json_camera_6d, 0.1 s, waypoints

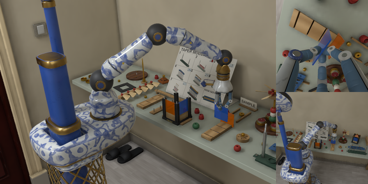R 407 73 1584, 6 91 40, 75 -30 58, 0, tips 0 -9 146, 5 4 146, -5 4 145. Base. Camera 891, -8 -90 -42
{"arm": {"position": [0.407, 0.073, 1.584], "rotation": [-0.655, -0.268, 0.707, 0.753, -0.304, 0.583], "gripper": 0.000, "thumb": [0.000, -0.009, 0.146], "index": [0.005, 0.004, 0.146], "middle": [-0.005, 0.004, 0.145]}, "base": [0.000, 0.000, 0.000]}

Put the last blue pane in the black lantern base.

{"arm": {"position": [0.403, 0.046, 1.573], "rotation": [-0.649, -0.275, 0.709, 0.756, -0.333, 0.563], "gripper": 0.019, "thumb": [0.000, 0.010, 0.134], "index": [-0.018, -0.010, 0.126], "middle": [0.019, -0.011, 0.126]}, "base": [0.000, 0.000, 0.000]}
